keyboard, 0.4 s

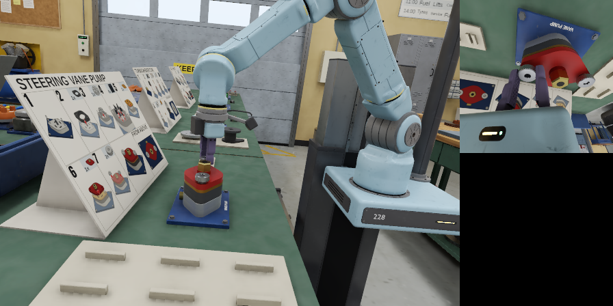R -28 208 661, 1 100 -1, 44 -1 -90, 27. Camera 312, 3 28 96, 100 -9 0

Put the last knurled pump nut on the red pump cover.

> a11 f1 i1 e49 x27
